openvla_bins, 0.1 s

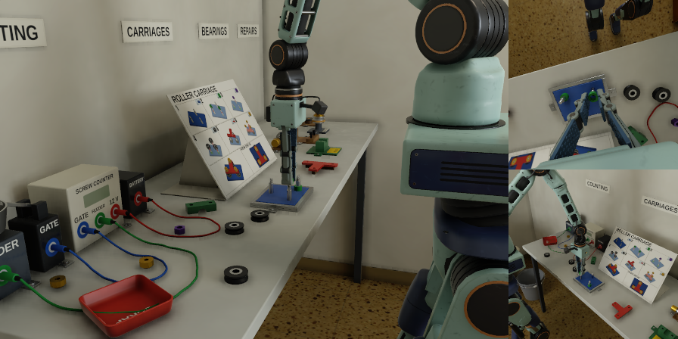R 83 11 1129, 2 96 28, -35 27 -90, 20. Base. Camera 1206, -3 -96 -28

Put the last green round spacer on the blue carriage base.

128 132 129 128 128 128 23 128 128 128
